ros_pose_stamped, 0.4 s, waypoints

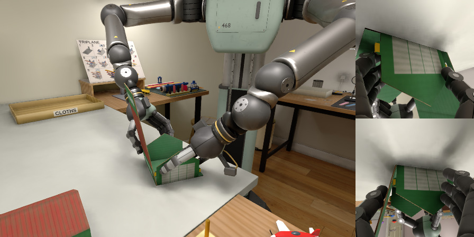R 566 -157 855, 25 56 -79, -91 41 1, 85, tips 0 -53 145, 23 51 147, 0 50 146, -23 50 146. L 626 -50 843, 2 -71 -71, 96 -18 20, 84, tips 0 52 145, 23 -51 146, 0 -50 147, -23 -50 147. Base. Camera 1074 145 1139, -87 -38 -33, -41 91 1
right_pose: {position: {x: 0.5657, y: -0.1574, z: 0.8546}, orientation: {x: -0.511, y: 0.795, z: 0.181, w: 0.272}}
right_gripper: {position: 0.0848}
right_thumb: {thumb_x: 0.0000, thumb_y: -0.0525, thumb_z: 0.1452}
right_index: {index_x: 0.0230, index_y: 0.0509, index_z: 0.1468}
right_middle: {middle_x: 0.0000, middle_y: 0.0499, middle_z: 0.1464}
right_ring: {ring_x: -0.0230, ring_y: 0.0500, ring_z: 0.1461}
left_pose: {position: {x: 0.6259, y: -0.0502, z: 0.8433}, orientation: {x: 0.732, y: 0.563, z: -0.227, w: 0.309}}
left_gripper: {position: 0.0845}
left_thumb: {thumb_x: 0.0000, thumb_y: 0.0523, thumb_z: 0.1451}
left_index: {index_x: 0.0230, index_y: -0.0510, index_z: 0.1464}
left_middle: {middle_x: 0.0000, middle_y: -0.0499, middle_z: 0.1469}
left_ring: {ring_x: -0.0230, ring_y: -0.0499, ring_z: 0.1469}
base: {forward: 0.0000, left: 0.0000, turn_left: 0.000}

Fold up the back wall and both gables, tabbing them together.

right_pose: {position: {x: 0.5626, y: -0.1512, z: 0.8536}, orientation: {x: -0.504, y: 0.799, z: 0.181, w: 0.273}}
right_gripper: {position: 0.0838}
right_thumb: {thumb_x: 0.0000, thumb_y: -0.0506, thumb_z: 0.1442}
right_index: {index_x: 0.0230, index_y: 0.0510, index_z: 0.1467}
right_middle: {middle_x: 0.0000, middle_y: 0.0502, middle_z: 0.1464}
right_ring: {ring_x: -0.0230, ring_y: 0.0502, ring_z: 0.1464}
left_pose: {position: {x: 0.6248, y: -0.0506, z: 0.8325}, orientation: {x: 0.737, y: 0.553, z: -0.227, w: 0.314}}
left_gripper: {position: 0.0844}
left_thumb: {thumb_x: 0.0000, thumb_y: 0.0517, thumb_z: 0.1452}
left_index: {index_x: 0.0230, index_y: -0.0521, index_z: 0.1484}
left_middle: {middle_x: 0.0000, middle_y: -0.0501, middle_z: 0.1469}
left_ring: {ring_x: -0.0230, ring_y: -0.0501, ring_z: 0.1469}
base: {forward: 0.0005, left: 0.0000, turn_left: 0.000}
